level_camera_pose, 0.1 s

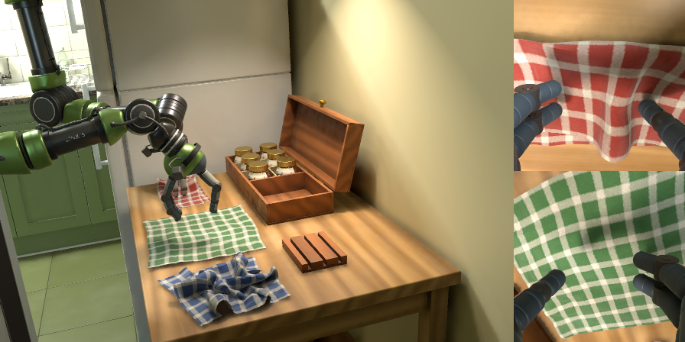R -169 444 1047, 8 100 0, -100 8 -3, 63, tips 0 -41 145, 12 39 147, -12 39 147. L -256 495 1343, 0 100 -1, -25 1 97, 71, tips 0 46 146, 12 -43 146, -12 -42 146. Base. Camera 522, -2 33 94, 100 7 0
R458611512508600500400508497063t500500500i500500500m500500500 L436624586500600499475501597071t500500500i500500500m500500500 B500500500

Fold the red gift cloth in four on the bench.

L433622584500600499474501597072t500499500i500499500m500499500
